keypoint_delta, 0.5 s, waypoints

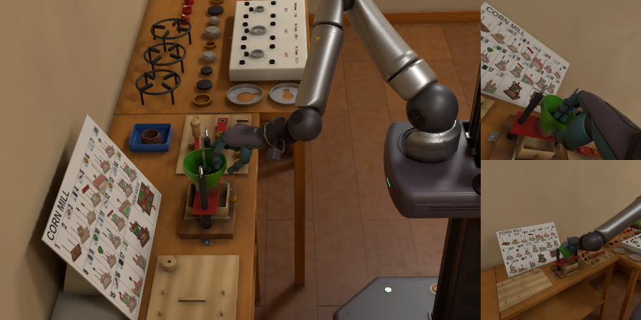R -93 1115 1361, -41 91 8, -85 -42 32, 17, tips 15 29 124, 25 61 126, 7 62 125, -10 43 57, -22 39 56. Base. Camera 1279, -3 63 78, 100 5 0

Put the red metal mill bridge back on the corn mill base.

R500499500526514491474488510t500486500i499517499m500517500r500499507l500500502 B500500500
